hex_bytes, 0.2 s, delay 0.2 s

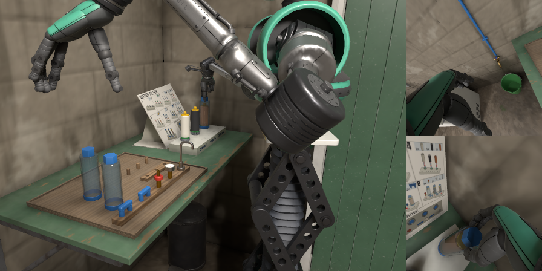R 11 326 1729, 0 100 0, 1 0 100, 44, tips 13 18 124, 25 76 126, 6 77 125, -10 41 59, -22 40 52. L -204 80 535, 0 100 0, 100 0 -8, 96, tips 15 12 123, 21 -106 124, 4 -106 125, -13 -107 122, -28 -104 102. Base. Camera 542, 0 30 95, 100 -1 0

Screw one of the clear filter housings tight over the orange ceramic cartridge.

7FF8097F77F67FC5E1ABE7F781B80E8008008007FF80D7F5800800800800800800800800800800800800000800800800800800800800800800800800800800800800800800800
